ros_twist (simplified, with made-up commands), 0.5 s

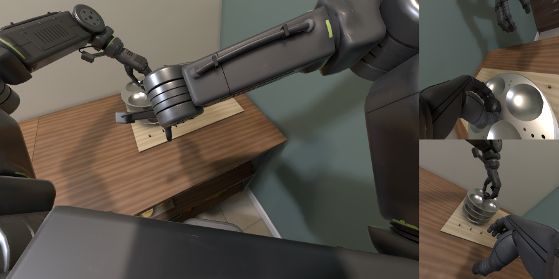R 360 154 183, -6 17 -98, 95 32 0, 64, tips 12 1 105, 18 77 105, 3 77 105, -11 78 102, -23 77 91. L 560 311 154, 0 0 -100, -9 100 0, 25, tips 12 -20 104, 20 -58 105, 4 -58 105, -9 -35 47, -18 -35 42. Base. Camera 122 11 501, 55 7 -83, 13 -99 0

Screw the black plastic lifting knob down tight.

right_twist: {linear: {x: 0.001, y: 0.000, z: 0.000}, angular: {x: 0.00, y: 0.00, z: 0.00}}
right_gripper: {position: 0.065}
right_thumb: {thumb_x: 0.000, thumb_y: 0.000, thumb_z: 0.000}
right_index: {index_x: 0.000, index_y: 0.000, index_z: 0.000}
right_middle: {middle_x: 0.000, middle_y: 0.000, middle_z: 0.000}
right_ring: {ring_x: 0.000, ring_y: 0.000, ring_z: 0.000}
right_little: {little_x: 0.000, little_y: 0.000, little_z: 0.000}
left_twist: {linear: {x: 0.001, y: -0.001, z: 0.004}, angular: {x: 0.00, y: 0.01, z: 1.05}}
left_gripper: {position: 0.033}
left_thumb: {thumb_x: 0.000, thumb_y: 0.025, thumb_z: 0.004}
left_index: {index_x: -0.001, index_y: -0.018, index_z: 0.001}
left_middle: {middle_x: 0.000, middle_y: -0.018, middle_z: 0.003}
left_ring: {ring_x: 0.000, ring_y: 0.000, ring_z: 0.000}
left_little: {little_x: 0.000, little_y: 0.002, little_z: 0.002}
cmd_vel: {linear: {x: 0.000, y: 0.000}, angular: {z: 0.000}}
